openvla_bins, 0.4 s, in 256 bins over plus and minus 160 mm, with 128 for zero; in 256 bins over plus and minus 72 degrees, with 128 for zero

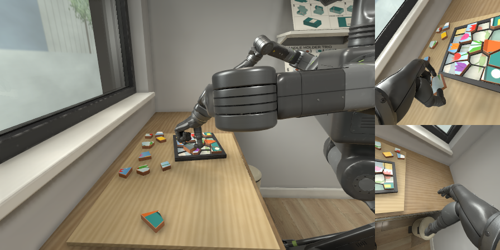R 267 -201 1057, 3 95 30, -81 -16 57, 96, tips 15 -12 123, 21 106 124, 4 106 125, -13 107 122, -28 104 102. L 9 83 754, 2 95 31, 78 17 -60, 23, tips 17 -20 107, 17 -72 108, 6 -44 63, -10 -41 57, -22 -41 51. Base. Camera 395, -3 -95 -31

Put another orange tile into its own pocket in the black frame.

128 128 128 128 128 128 255 128 128 128 128 128 128 128 128 128 128 128 128 128 128 128 161 122 163 129 178 144 21 128 128 128 128 128 128 128 127 128 127 126 127 128 127 127 128 128 128
